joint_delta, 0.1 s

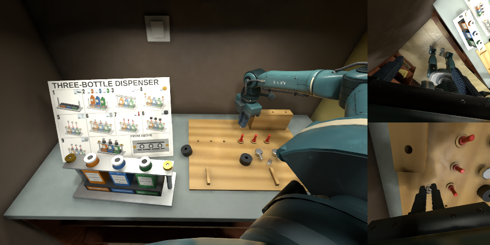R joints 79 78 -100 73 -86 70 -77, 407 -575 58, -1 0 -100, -95 32 1, 13. L joints -10 140 48 90 -36 110 -142, 331 253 542, 0 0 -100, 0 -100 0, 110. Torso joints 464. Base. Head -35 41. Camera 98 -48 550, 61 -43 -66, -58 -82 0

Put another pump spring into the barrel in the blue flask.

R529514521628458546624496 B500500500 E501500
